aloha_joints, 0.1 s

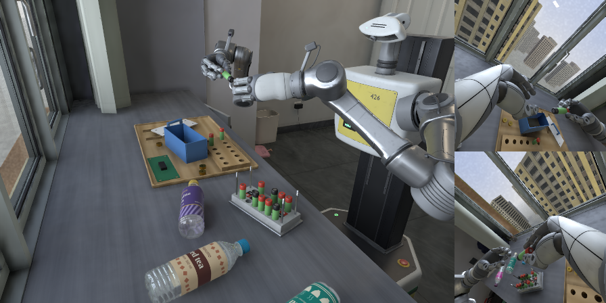R joints 46 61 -7 123 83 -52 94, 615 -170 327, 1 98 -22, 100 -2 -1, 10, tips 16 37 134, 26 62 135, 6 63 135, -11 47 60. L joints 67 49 -38 123 50 -51 122, 629 -21 319, 3 -96 -26, -100 -3 2, 23, tips 15 -31 135, 25 -70 136, 6 -70 136, -11 -44 71. Torso joints 482. Base. Camera 1076 702 521, -43 -79 -43, -88 48 0
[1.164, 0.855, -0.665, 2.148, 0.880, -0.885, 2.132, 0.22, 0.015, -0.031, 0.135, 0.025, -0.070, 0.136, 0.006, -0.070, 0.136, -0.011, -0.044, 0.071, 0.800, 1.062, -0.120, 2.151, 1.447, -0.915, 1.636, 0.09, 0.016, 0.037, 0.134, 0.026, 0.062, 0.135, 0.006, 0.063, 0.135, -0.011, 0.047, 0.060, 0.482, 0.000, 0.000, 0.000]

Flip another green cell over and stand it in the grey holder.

[1.110, 0.766, -0.609, 2.150, 0.767, -0.834, 2.215, 0.22, 0.015, -0.030, 0.135, 0.025, -0.070, 0.136, 0.006, -0.071, 0.136, -0.011, -0.044, 0.072, 0.801, 0.974, -0.117, 2.165, 1.352, -0.835, 1.751, 0.00, 0.016, 0.048, 0.131, 0.025, 0.057, 0.133, 0.006, 0.058, 0.133, -0.011, 0.047, 0.060, 0.482, 0.000, 0.000, 0.000]
